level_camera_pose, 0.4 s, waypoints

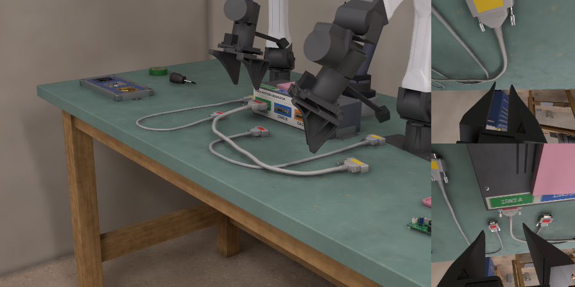R 77 368 1534, -19 97 -16, 66 0 -75, 75. L 186 391 1120, -52 85 6, 2 8 -100, 29. Camera 1261, 0 33 95, 100 1 0
R519592634481597484566500425075 L547598530448585506502508400029

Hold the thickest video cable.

R508580642486596474585498447075 L551586530450586507501509400075
